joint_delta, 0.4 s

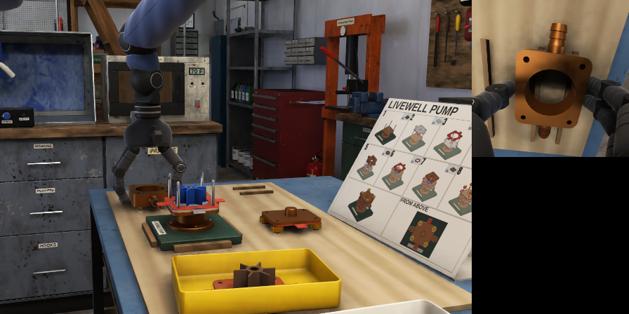R joints 107 -9 -111 100 -64 12 26, 576 285 38, 1 0 -100, -99 12 -1, 99, tips 0 -62 177, 15 60 178, -15 60 178. Torso joints 657. Base. Camera 152 -927 331, 47 87 -16, 88 -47 1

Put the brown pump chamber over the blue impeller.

R500499500500500500501483t500511500i500490500m500490500 B500500500
